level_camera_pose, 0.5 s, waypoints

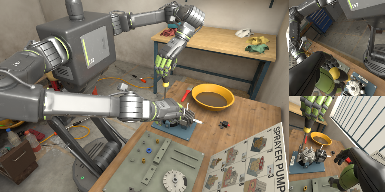R 73 458 477, 18 94 30, 85 -30 43, 45, tips 15 17 124, 24 77 125, 7 77 125, -10 40 66, -21 39 60. L 83 373 677, 1 100 1, 84 -1 54, 46, tips 15 -16 124, 21 -77 125, 4 -78 125, -13 -78 122, -27 -80 109. Base. Camera 1476, -1 60 80, 100 2 0
R518614369518594530585470543045t500500500i500500500m500500500r500500500l500500500 L521593419501600501584499554046t500500500i500500500m500500500r500500500l500500500 B500500500

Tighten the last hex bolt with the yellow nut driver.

Rt500499500m500501500 L520593418500600501508499600046
